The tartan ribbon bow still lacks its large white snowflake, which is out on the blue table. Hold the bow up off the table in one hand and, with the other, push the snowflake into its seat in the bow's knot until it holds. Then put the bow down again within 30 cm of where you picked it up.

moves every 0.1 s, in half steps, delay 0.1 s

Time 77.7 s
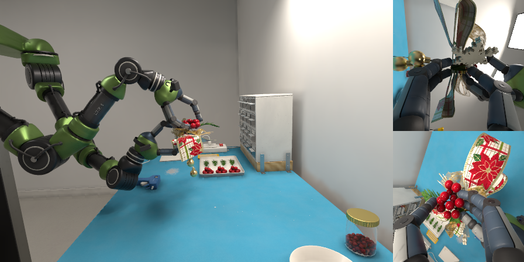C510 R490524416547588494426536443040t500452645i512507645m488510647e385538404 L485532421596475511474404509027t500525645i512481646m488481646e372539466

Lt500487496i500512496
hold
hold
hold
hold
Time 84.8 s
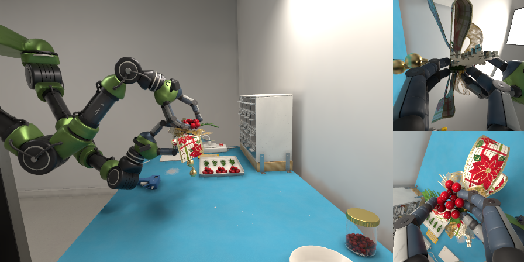C510 R490524416547588494426536443040t500452645i512507646m488511647e385537404 L484531421595472510471404503029t500523645i512477646m488477647e372539467

Li500507498
hold
hold
hold
hold
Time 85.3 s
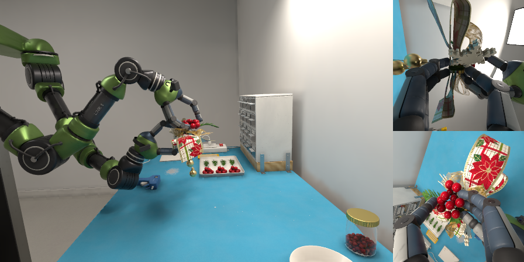C510 R490524416547588494426536443040t500452645i512507646m488511647e385538404 L484531421595472510472404503026t500520644i512477646m488477646e372539467

hold
hold
hold
Lt500494498m500507498
Lt500497499i500504499m500504499
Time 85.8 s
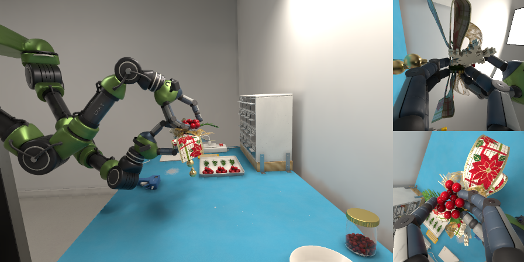C510 R490524416547588494426536443040t500452645i512507646m488511647e385538404 L484532421595472510472404503026t500520644i512477646m488477646e372539467

Lt500503501i500501500m500500499
Lt500506501i500498500m500498500
L496496502t500506501i500498500
L496496500i500498500m500498501
L495494498t500505501
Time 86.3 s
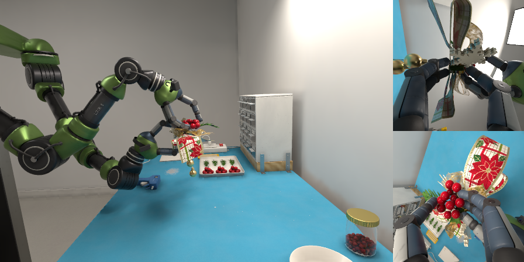C510 R490524416547588494426536443040t500452645i512507646m488511647e385538404 L484531421595472510472404503031t500524645i512475646m488475646e372539467

Lt500505501
Lt500505502
Rt500513499 Li500501500m500501499
Rt500510500i500497499m500491497 Lt500501500
Lt500498499i500502500
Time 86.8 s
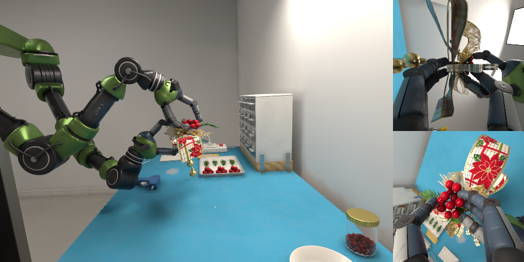C510 R490525416547588494426536443040t500453645i512508646m488511647e385538404 L484531420595472511472404503039t500529646i512473647m488474647e371539467

Lm500502500
Lt500498500i500503500
hold
Lt500498500
Li500503500
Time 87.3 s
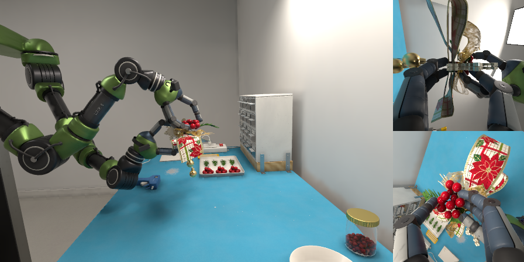C510 R490525416547588494426536443040t500452645i512508646m488512648e385538404 L484531420595472511472404503037t500528646i512473647m488474647e371539467

L497498504497500499500m500503500
L497500504492498498500i500504499
L498500505486498499500t500498500
L498502505483496498500i500504499
L498500505486498499500m500502499
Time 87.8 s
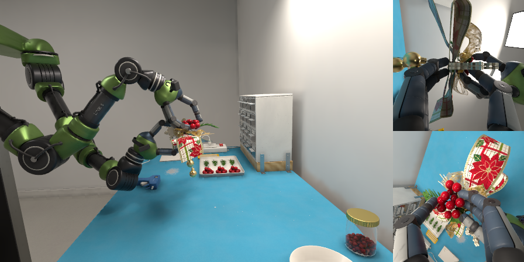C510 R490525416547588494426536443040t500452645i512508646m488511648e385538404 L484532421595472512471405507035t500527646i512475647m488475647e372538466

L497500504t500498499m500502499
hold
hold
Lt500499500i500501499
hold
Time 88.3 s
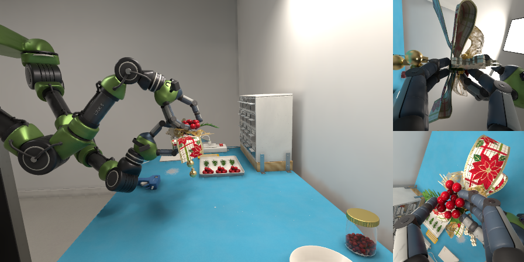C510 R490525416547588494426536443040t500452645i512508646m488511648e385538404 L484532421595472515470405512032t500525645i512476647m488476646e374536464

Li500500499
Lm500501500
Lt500498500i500501500m500502500
Lt500492498i500506499m500507498
Lt500485495i500511498m500512497
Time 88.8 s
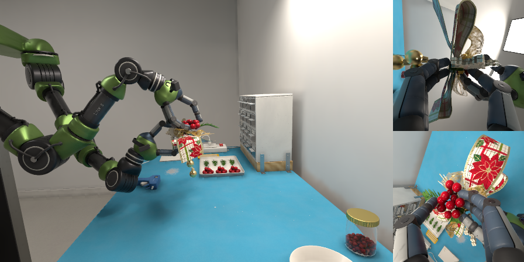C510 R490525416547588494426536443040t500452645i512508646m488511648e385538404 L484532421595472515470405512032t500525645i512476646m488475647e374536464

Lt500481493i500515496m500516495
hold
Rt500512499i500495498m500490496 Lt500484494i500514496m500515496
Rt500513499m500489495
Rt500514499i500494497m500488495
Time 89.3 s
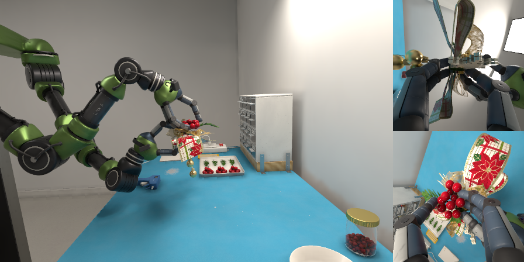C510 R490525416547588494426536443040t500453645i512508646m488512648e385538404 L484532421595472514471405512025t500520644i512478646m488478646e374536464

Lt500484494i500515496
Lm500515495
R498498501500500500500
hold
hold
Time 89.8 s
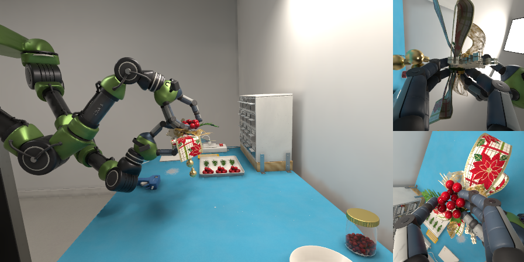C510 R490524416547588494426536443040t500453645i512508646m488512648e385538404 L484532421595472514471405512025t500520644i512478646m488478646e374536464

hold
hold
hold
hold
hold
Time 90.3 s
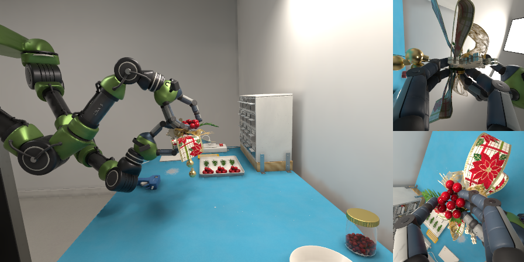C510 R490524416547588494426536443040t500453645i512508646m488512648e385538404 L484532421595472514471405512025t500520644i512478646m488479646e374536464

hold
hold
hold
hold
hold
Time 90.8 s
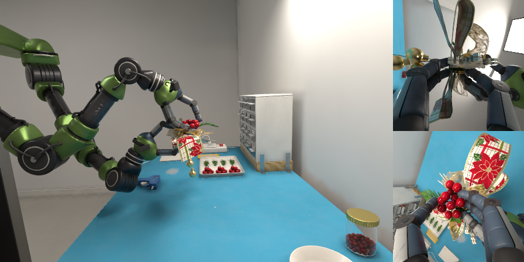C510 R490524416547588494426536443040t500453645i512508646m488512648e385538404 L484532421595472514471405512025t500520644i512478646m488479646e374536464

hold
Lt500485495i500513496m500513496
Lt500493498i500507498m500506498
Lt500503501i500499500m500499500
Lt500506501i500497500m500496500
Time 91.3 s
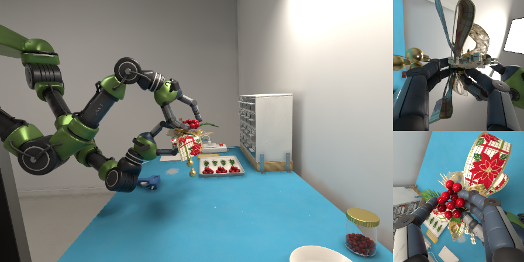C510 R490524416547588494426536443040t500453645i512508646m488512648e385538404 L484532421595472514471405512026t500521644i512478646m488478646e374536464

Rt500511499i500495498m500489495 Lt500506501i500497500
Rt500510500i500496499m500491497 Li500497500m500497500
Lt500504501i500499501m500499501
Rt500510500m500491497
Lm500501500
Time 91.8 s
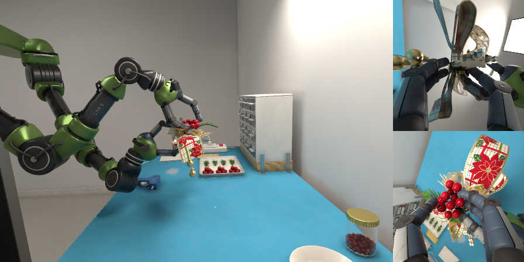C510 R490524416547588494426536443040t500453645i512508646m488512648e385538404 L484532421595472515470405512035t500526645i512474647m488474647e374536464

hold
Li500500499
hold
hold
hold
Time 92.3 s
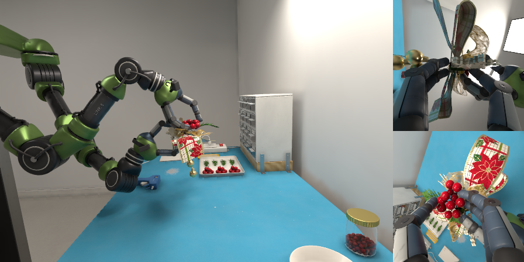C510 R490525416547588494426536443040t500453645i512508646m488512648e385538404 L484532421595472515470405512036t500528646i512475646m488475647e374536464

L499496503499500498500
L501496502500500496500t500499500
L501498502498500492500
L501498502498500492500
Rt500511500i500495498m500490496
Rt500513499m500489495
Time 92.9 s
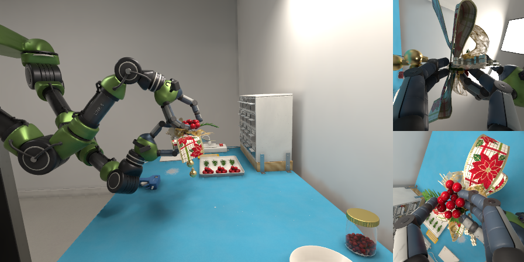C510 R490525416547588494426536443040t500453645i512508646m488512648e385538404 L484532421594469515467406513036t500528646i512475646m488475647e376532462

Rt500511500m500490496 Lt500498499
Rt500513500m500489496
Rt500514499i500494497m500488495
Rt500512499i500495498m500490496
Rt500511499i500496498
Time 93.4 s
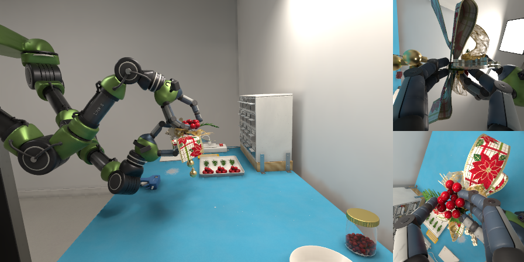C510 R490524416547588494426536443040t500453645i512508646m488511648e385538404 L484532421593468515466407513035t500527645i512475646m488474647e378530461

hold
Rt500510500m500491497
hold
Lt500496500i500504500m500505500
Lm500501500
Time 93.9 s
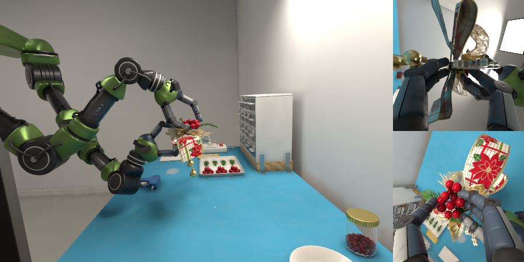C510 R490525416547588494426536443040t500453645i512508646m488512648e385538404 L484532421594468515466407513035t500526645i512475646m488474647e378530461

Li500504500m500499500
Rt500512500m500490496 Lt500499500i500501500m500502500
Rt500511500m500491496 Lt500496499i500504499m500506499
Lt500490497i500508498m500511498
Lt500484495i500513496m500514496
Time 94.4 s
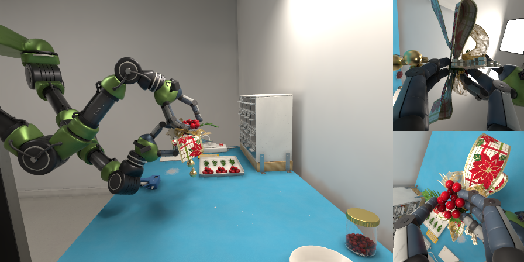C510 R490524416547588494426536443040t500452645i512508645m488511648e385538404 L484532421594468515466407513031t500524645i512476647m488475647e378530461

Lt500485495m500514496
Lt500486495i500512496
Lt500488496i500511497m500512497
Lt500486495i500513496m500513496
hold
